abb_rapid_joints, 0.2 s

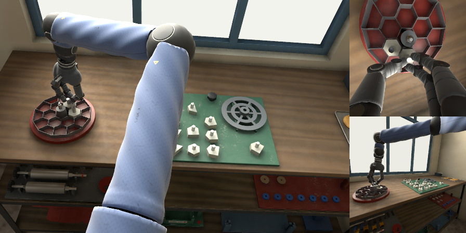R joints 106 9 -112 82 -65 18 97, 846 119 79, 2 13 -99, 36 92 13, 0, tips 0 -12 176, 15 16 178, -15 4 176. Torso joints 598. Base. Camera -4 -320 986, 67 1 -74, 9 -99 7
MoveAbsJ [105.6,8.7,-111.7,81.9,-65.2,18.3,96.6], vmax, fine, tool0;
g_MoveTo 0.0;
Set_thumb [0.0,-12.2,176.1];
Set_index [15.2,15.7,178.2];
Set_middle [-15.2,4.4,175.7];
Set_torso [598.3];
Set_base [0.0,0.0,0.0];

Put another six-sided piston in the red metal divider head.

MoveAbsJ [105.2,8.7,-111.7,81.9,-65.0,18.0,96.6], vmax, fine, tool0;
Set_thumb [0.0,-6.5,173.9];
Set_index [15.2,6.9,175.2];
Set_middle [-15.2,4.9,176.3];
